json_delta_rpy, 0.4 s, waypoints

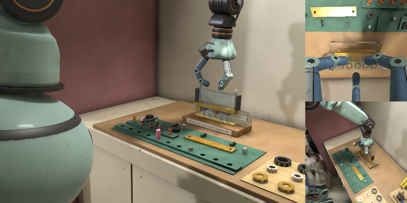R 539 -31 133, -3 5 -100, 47 88 3, 41, tips 0 -28 133, 24 14 133, -26 15 134. Base. Camera -265 -565 341, 68 68 -26, 71 -70 1

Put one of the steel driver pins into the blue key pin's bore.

{"arm": {"position": {"x": -68.4, "y": -25.4, "z": -7.2}, "rotation": {"roll": -1.3, "pitch": -0.1, "yaw": -3.8}, "grip": 0.24, "thumb": {"thumb_x": 0.0, "thumb_y": -0.5, "thumb_z": 0.2}, "index": {"index_x": -8.2, "index_y": -5.1, "index_z": -3.3}, "middle": {"middle_x": 6.7, "middle_y": -4.5, "middle_z": -4.5}}, "base": {"forward": -0.1, "left": 0.0, "turn_left": 0.0}}
